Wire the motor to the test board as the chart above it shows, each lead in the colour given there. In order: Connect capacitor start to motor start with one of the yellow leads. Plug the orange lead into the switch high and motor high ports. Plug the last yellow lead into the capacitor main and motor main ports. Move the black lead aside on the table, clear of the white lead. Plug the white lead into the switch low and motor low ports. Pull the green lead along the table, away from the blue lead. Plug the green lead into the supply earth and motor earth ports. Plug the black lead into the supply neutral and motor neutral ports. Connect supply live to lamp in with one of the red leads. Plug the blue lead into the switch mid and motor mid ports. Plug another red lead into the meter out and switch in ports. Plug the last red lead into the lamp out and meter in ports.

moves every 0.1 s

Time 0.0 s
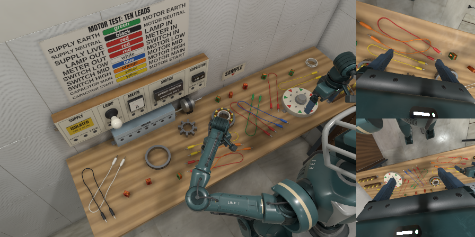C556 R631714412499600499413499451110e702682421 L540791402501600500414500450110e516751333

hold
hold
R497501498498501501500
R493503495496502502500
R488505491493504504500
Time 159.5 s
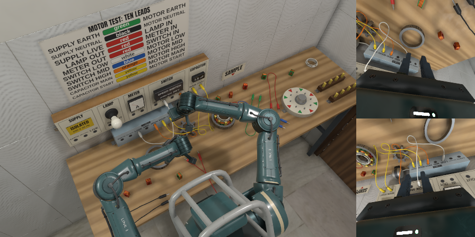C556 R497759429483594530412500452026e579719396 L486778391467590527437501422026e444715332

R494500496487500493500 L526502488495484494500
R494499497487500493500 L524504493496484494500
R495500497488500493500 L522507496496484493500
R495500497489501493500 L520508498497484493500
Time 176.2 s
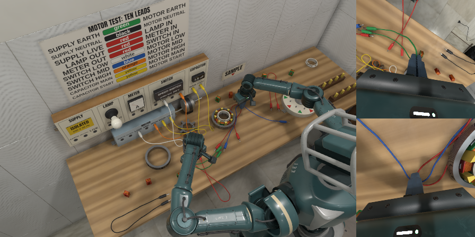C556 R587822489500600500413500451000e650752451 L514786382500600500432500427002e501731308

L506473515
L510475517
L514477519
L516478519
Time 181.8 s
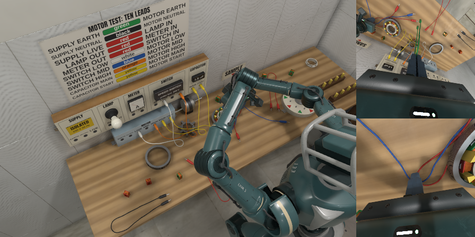C556 R587822489500600500413500451000e650752451 L545726417481597517432500426002e524695343

R503480496
R504465493
R506456491
R511454490502500501500e525472504
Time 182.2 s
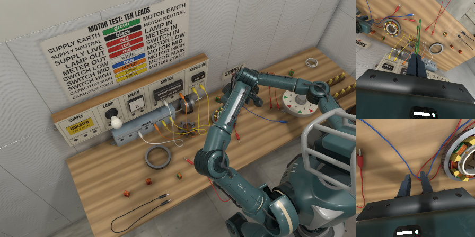C556 R588809486500600500413500451026e655745453 L545726417481597517432500426002e524695343

R518457489504500503500e535470504
R525461488507500504500e544475503
R530464487509500505500e548480501
R533468487510500506500e552483497
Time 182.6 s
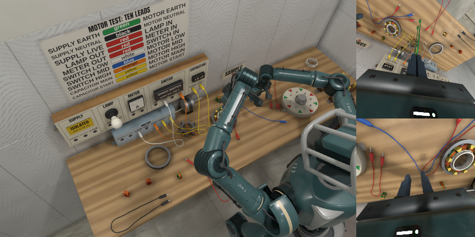C556 R598791481494599510413500451026e673734454 L545726417481597517432500426002e524695343

R535471487511499506500 L500500500
R537473488511499506500
R538473488512500507500
R539474488512500507500
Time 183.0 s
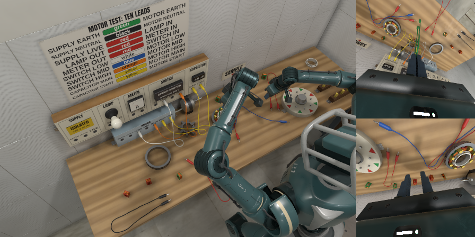C556 R614779476484595527413500451026e697730450 L545726417481597517432500426002e524695343

R538474488512499507500
R538474488513499507500
R537475488512500507500
R530479490510500506500
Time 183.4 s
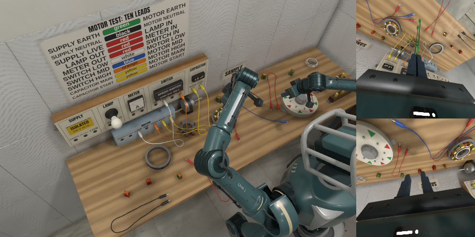C556 R630767471474586544413499450026e718732441 L545726417481597517432500426002e524695343

R522486493507500504500
R511493497
R503498499501500500500
hold
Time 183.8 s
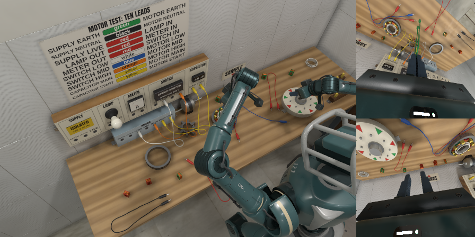C556 R636763469471582550414500450026e725735436 L545726417481597517432500426002e524695343

hold
hold
B500501500
B500503500
B500506500
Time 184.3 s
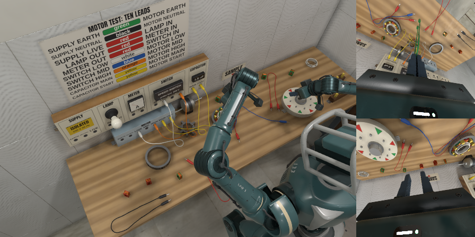C556 R636764469471582550414500450026e725735436 L544726417481597517432500426002e524695342

B501509500
B501512500
B501514500
B501516499
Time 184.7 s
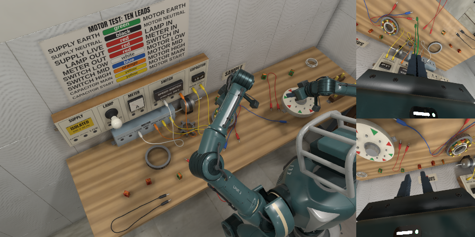C556 R631764467471582550414500450026e720735434 L540726415481597517432500426002e519695340

B501518499
B501521500
B501523500
B501525500
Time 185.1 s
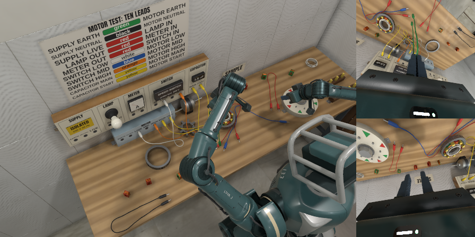C556 R624764462471582550414500450026e713735429 L532726411481597517432500427002e512695336

B502527499
B502529499
B502530499
B502532500
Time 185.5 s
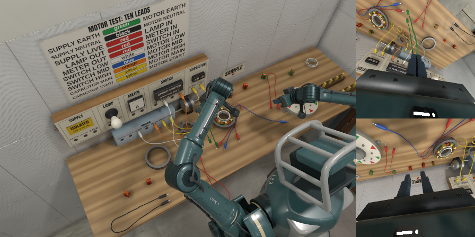C556 R613764457471582550413500450026e702735424 L522726406481597517432500427002e501695331

B502533500
B502535499
B502536499
B502538499
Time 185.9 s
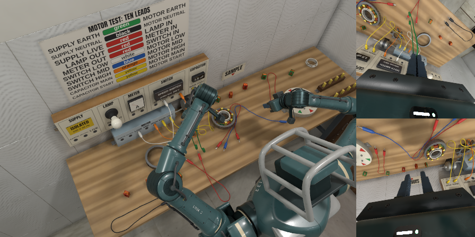C556 R600764450471582550413500450026e689735417 L509726399481597517432500427002e487695325

B502538499
B502539499
B503540500
B503540500
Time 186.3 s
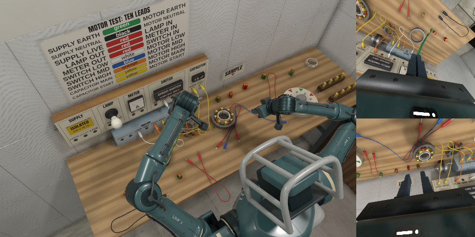C556 R585763443471582550413500450026e674735409 L494726392481597518432500427002e472695317

B502540499
B502541499
B502541499
B503541499
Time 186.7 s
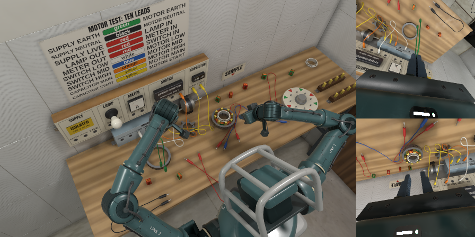C556 R570763435471582550413500451026e659735401 L478726384482597518432500427002e457695310

B503540499
B502539500
B502539500
B502539499
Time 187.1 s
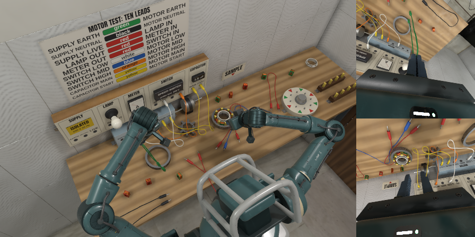C556 R554764427471582550413500451026e643735393 L463726377482597518431500427002e441695302

B502537499
B502536499
B502534499
B502533499
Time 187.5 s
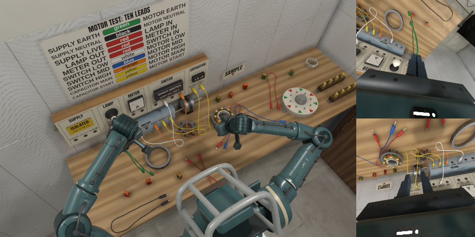C556 R541763420472582550413500451026e630735386 L449726370482597518431500427002e427695296

B502532500
B502531500
B502528500
B502526499
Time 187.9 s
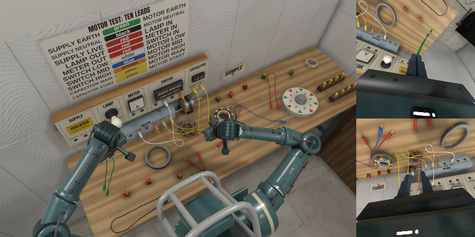C556 R529763414472582550413500451026e618735380 L437726364482597518431500427002e415695290

B501525499
B501523499
B501520500
B501517500
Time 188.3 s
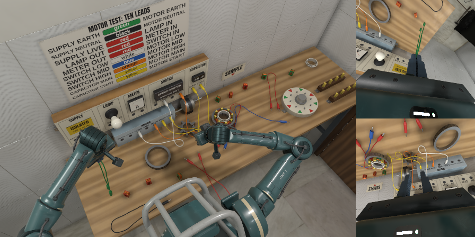C556 R520763410472582550413500451026e609735376 L428726360482597518431500428002e406695286

R501500501 B501515500
B501514500
B501511500
B501508500
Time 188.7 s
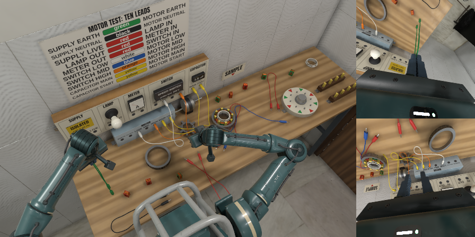C556 R515763407472582550413500451026e604735373 L423726358482597518431500428002e401695283

B500506500
hold
hold
hold
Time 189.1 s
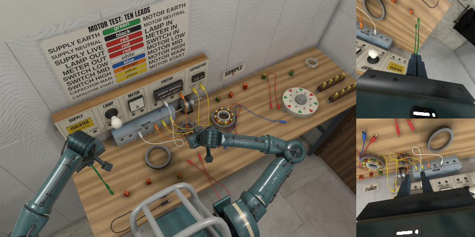C556 R514763407472582550413500451026e602735372 L422726357482597518431500428002e400695282

hold
hold
hold
hold
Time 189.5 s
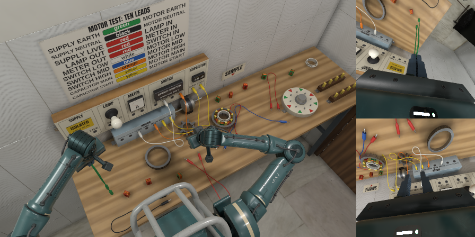C556 R514763407472582550413500451026e602735372 L422726357482597518431500428002e400695283

hold
hold
hold
hold
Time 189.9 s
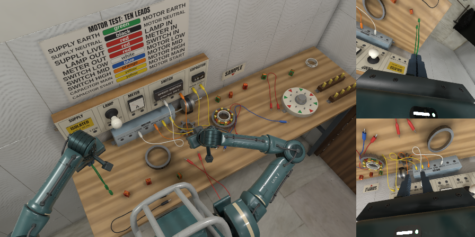C556 R514763407472582550413500451026e602735372 L422726357482597518431500428002e400695282

L500501504500498501500
L501501508501497501500
L502502514502495502500
L501503518503493502500
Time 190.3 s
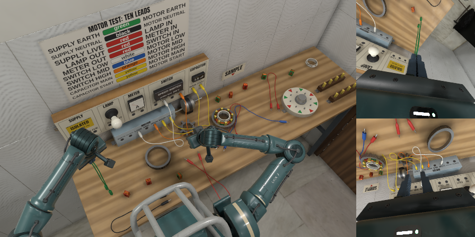C556 R514763407472582550413500451026e602735372 L422727360479596518434500425002e401694285

L502504523503492503500
L502505527503490504500
L503505532503488505500
L503505535504486506500
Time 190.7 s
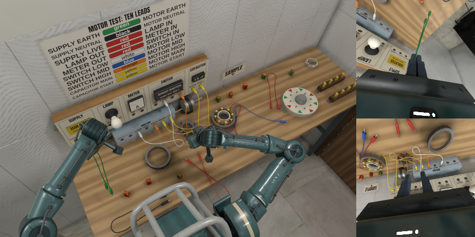C556 R514763407472582550413500451026e602735372 L423729372471594518446500416002e408694295

L503506536504486507500e531500530
L503506536504486507500e533503531
L502505533503487506500e532507531
L502505529503489505500
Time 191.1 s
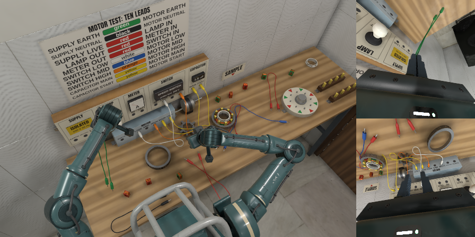C556 R514763407472582550413500451026e602735372 L424731387459590515465499406002e422695309

L502504523502491505500
L502503519502493504500
L501502514501495503500
L500503510501496502500
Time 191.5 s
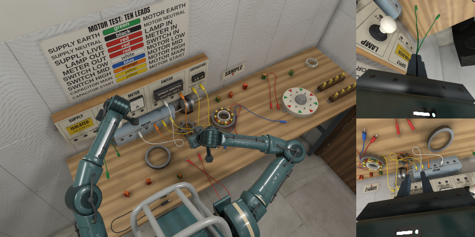C556 R514763407472582550413500451026e602735372 L425733395452587512476500403002e432700317

L500510504
L500518498
L498529493
L497537490e479501493
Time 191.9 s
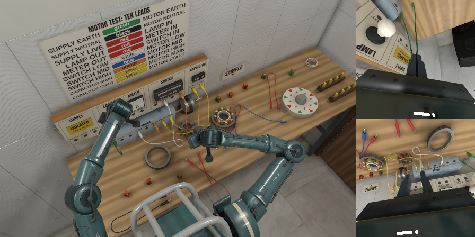C556 R514763407472582550413500451026e602735372 L424740395451586511478500403002e428701317

L496537483e478498488
L495532475e475495483
L493526468
L491521464
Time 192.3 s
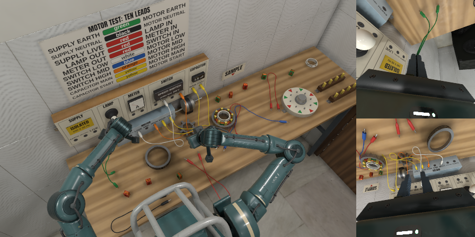C556 R514763407472582550413500451026e602735372 L422754385451586512477501403002e418700310

L491518462
L491517461
L492518462499499498500
L492520463498499497500e480499476
